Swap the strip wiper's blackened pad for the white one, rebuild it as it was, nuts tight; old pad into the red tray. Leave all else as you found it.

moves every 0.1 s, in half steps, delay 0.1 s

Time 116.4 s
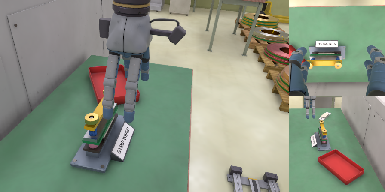C533 R498558345501600500483500401126t518426647i518574647m482574647r482426647e546449277

hold
B500496500
B500484500
B500468500
B499453499
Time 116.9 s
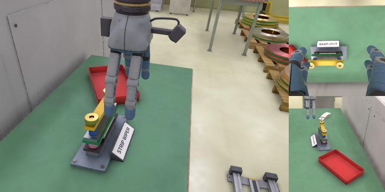C533 R499558348501600500483501401126t518426647i518574647m482574647r482426647e546449279

B499444499
B500439499
B500441500
B499448500
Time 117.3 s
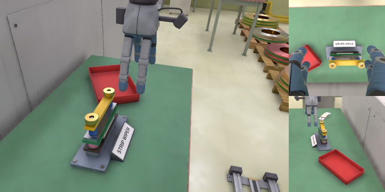C533 R504558374501600500483500402126t518426647i518574647m482574647r482426647e551449307

B499460500
B500475499
B500490499
hold
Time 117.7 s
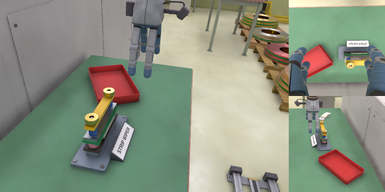C533 R506558386501600500482500402126t518426647i518574647m482574647r482426647e554449319

hold
hold
hold
hold
R498500498500518502500t500502500i500498500m500498500r500502500
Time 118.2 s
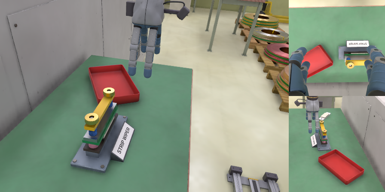C533 R506558385501600500482500402126t518426647i518574647m482574647r482426647e554449318

R494500497500540502500t500506500i500494500m500494500r500506500
R489500495498568502500t500509500i500491500m500491500r500509500
R485502496498590500500t500510500i500490500m500490500r500510500
R485502494498604500500t500510500i500490500m500490500r500510500
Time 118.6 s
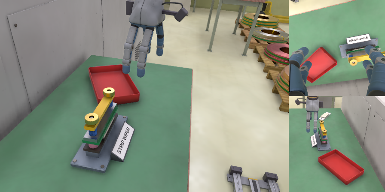C533 R505558385500600500450500413117t518434647i518566647m482566647r482434647e553449318

R483502494500608498500t500507500i500489500m500489500r500511500
R483500494500610500500t500506500i500489500m500489500r500511500
R483502494498610500500t500505500i500489500m500489500r500511500
R485502492498610500500t500506500i500489500m500489500r500511500
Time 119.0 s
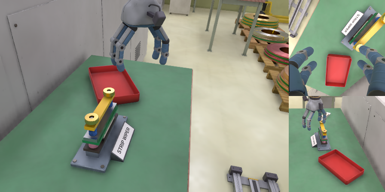C533 R501558384500600500404500471094t518443647i518553647m482553647r482447647e552449318

R483502492498608500500t500507500i500489500m500489500r500511500
R483500492500608500500t500508500i500489500m500489500r500511500
R483502494500610500500t500508500i500489500m500489500r500511500
R483502494498610500500t500509500i500488500m500488500r500512500
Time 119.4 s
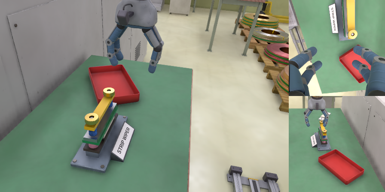C533 R498558382500600500407500536076t518450647i518542647m482542647r482458647e551450318

R483502494498610500500t500509500i500488500m500488500r500512500
R483500494498608500500t500508500i500488500m500488500r500512500
R483502492500608500500t500509500i500488500m500488500r500512500
R485502492500610500500t500510500i500494500m500494500r500506500
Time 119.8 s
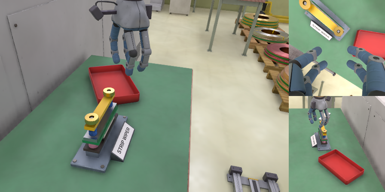C533 R494559381500600500467500594049t518462647i518527647m482527647r482473647e549450318

R485502492498610500500t500511500i500494500m500494500r500506500
R483500494498610500500t500511500
R483500494498608500500t500504499i500493498m500493498r500507498
R483502494500608500500t500514495i500479491m500479491r500521491
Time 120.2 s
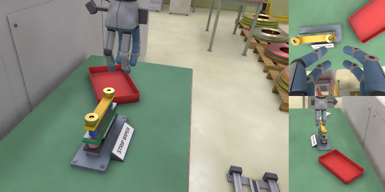C533 R491559379500600500542500591029t518475647i518520647m482520647r482480647e547451318

R485502494500610500500t500503500i500501500m500501500r500499500
R483502494500610498500t500504500i500498500m500498500r500502500
R483500494498610500500t500498502i500511504m500511504r500489504
R483502492498610500500t500499501
